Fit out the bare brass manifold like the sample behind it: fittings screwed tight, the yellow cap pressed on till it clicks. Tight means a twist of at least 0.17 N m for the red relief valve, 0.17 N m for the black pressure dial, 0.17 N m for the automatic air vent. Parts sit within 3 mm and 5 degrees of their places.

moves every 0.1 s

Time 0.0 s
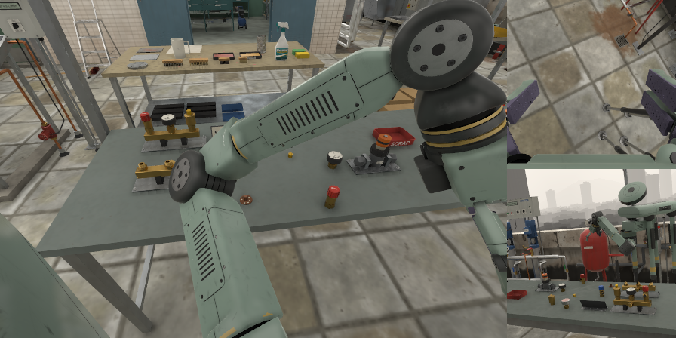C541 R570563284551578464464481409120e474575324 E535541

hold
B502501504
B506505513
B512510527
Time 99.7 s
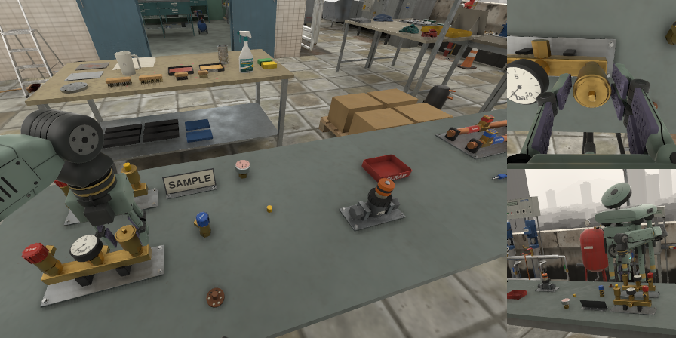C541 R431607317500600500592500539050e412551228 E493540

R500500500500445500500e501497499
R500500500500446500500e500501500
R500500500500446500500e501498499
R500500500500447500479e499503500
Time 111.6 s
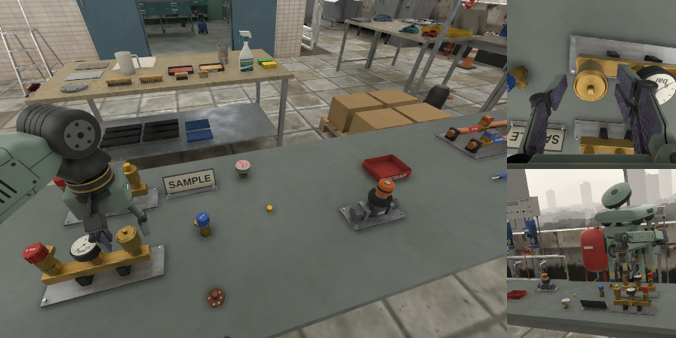C541 R432603316500600500407500463061e409558230 E493540

R520473509500503500500e505479514
R534479515500503500500e504481526
R545488520500503500486e501490537
R552494522501503500500e501494542
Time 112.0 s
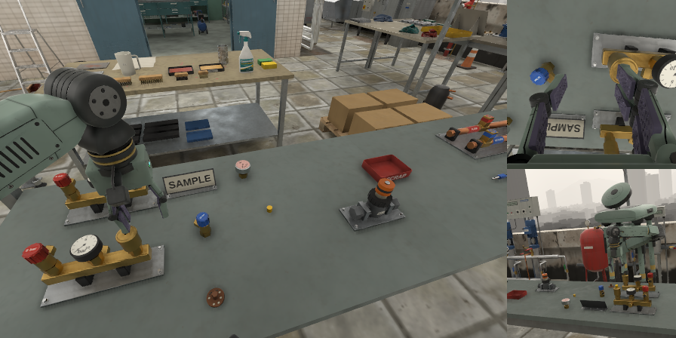C541 R445594322500600500406500467061e411550241 E493540

R553497524502503499500e504492541
R553499523505503499500e507490537
R553501523507503499500e507494536
R553504524509503499500e504507541
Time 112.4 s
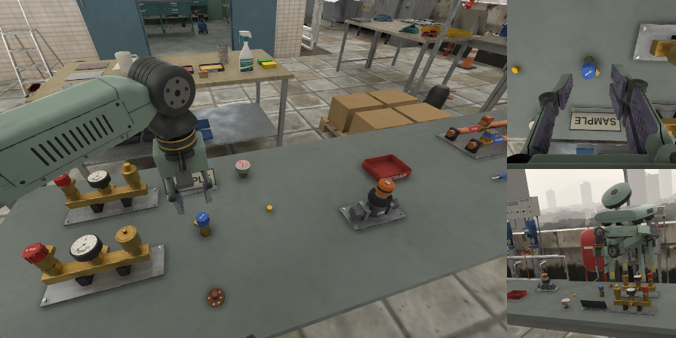C541 R468593332500600506404502471047e413546258 E493540

R551508524509503498500e506510542
R551513524509503498500e510507542
R548517522508503499500e510515544
R546523520509503499500e511518542
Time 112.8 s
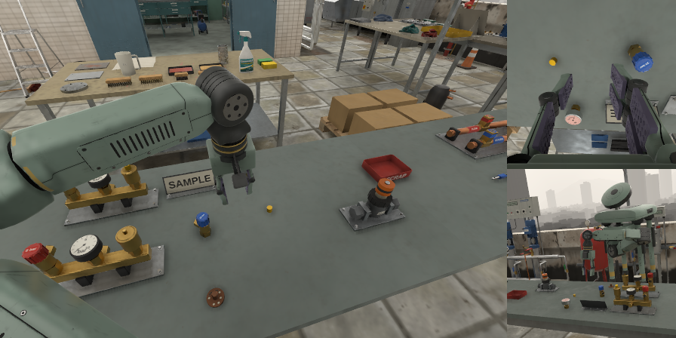C541 R490598342502598518403506476047e417551277 E493540

R542527520509503499500
R534526516509503499500
R526522512508503499500
R517518508507503500500
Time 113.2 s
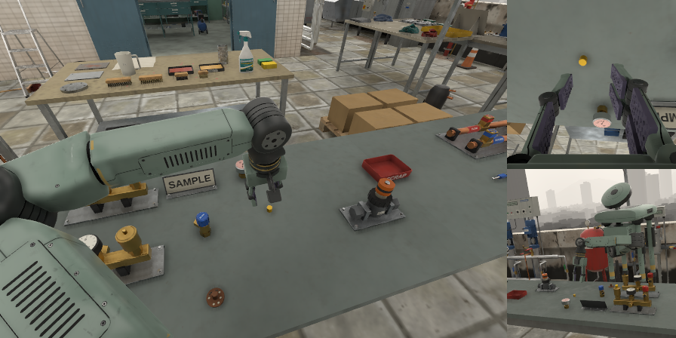C541 R506609349504595530402510481047e423554290 E493540

R510513506
R504507502502500499500
R501502501501500499500
hold
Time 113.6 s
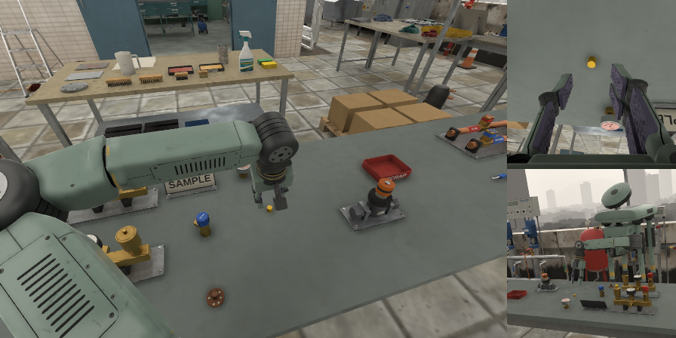C541 R509613351504594534402511483047e424555292 E493540

hold
R501508504498500501500
R501515508494500501500
R501518510489500501500
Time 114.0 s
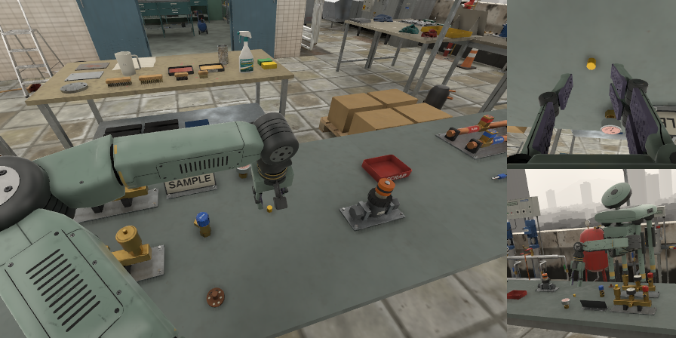C541 R509615352504595532402510483047e425556295 E493540

R501517509485500501500
R501517509483500502500
R502517509484500502500
R501515507488500502500
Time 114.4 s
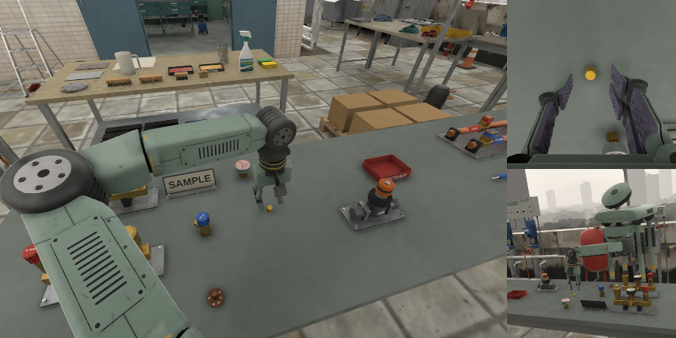C541 R509623356501600507402503481047e432560304 E493540

R500511505493500502500
R500505503497500501500
hold
hold
